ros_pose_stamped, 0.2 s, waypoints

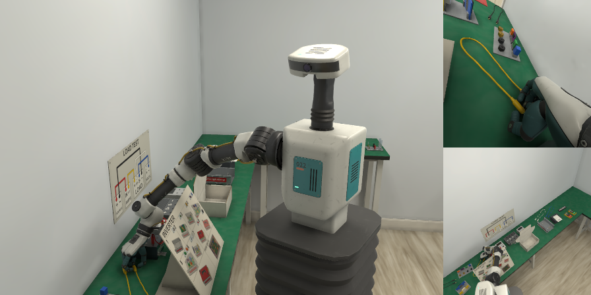R 178 -654 -2, 8 8 -99, 99 -14 7, 11, tips 17 28 106, 18 65 107, 6 44 74, -10 40 66, -22 39 60. Base. Camera 1063 455 920, -76 -58 -30, -61 80 -1
pose: {position: {x: 0.1784, y: -0.6539, z: -0.0019}, orientation: {x: -0.753, y: -0.656, z: -0.060, w: 0.004}}
gripper: {position: 0.0110}
thumb: {thumb_x: 0.0173, thumb_y: 0.0283, thumb_z: 0.1065}
index: {index_x: 0.0175, index_y: 0.0650, index_z: 0.1075}
middle: {middle_x: 0.0063, middle_y: 0.0436, middle_z: 0.0744}
ring: {ring_x: -0.0098, ring_y: 0.0401, ring_z: 0.0659}
little: {little_x: -0.0217, little_y: 0.0393, little_z: 0.0597}
base: {forward: 0.0000, left: 0.0000, turn_left: 0.000}

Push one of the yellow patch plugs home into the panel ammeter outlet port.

pose: {position: {x: 0.1780, y: -0.6557, z: -0.0016}, orientation: {x: -0.753, y: -0.656, z: -0.059, w: 0.004}}
gripper: {position: 0.0113}
thumb: {thumb_x: 0.0170, thumb_y: 0.0278, thumb_z: 0.1065}
index: {index_x: 0.0172, index_y: 0.0647, index_z: 0.1076}
middle: {middle_x: 0.0063, middle_y: 0.0436, middle_z: 0.0745}
ring: {ring_x: -0.0098, ring_y: 0.0401, ring_z: 0.0660}
little: {little_x: -0.0213, little_y: 0.0390, little_z: 0.0589}
base: {forward: -0.0002, left: -0.0001, turn_left: 0.000}
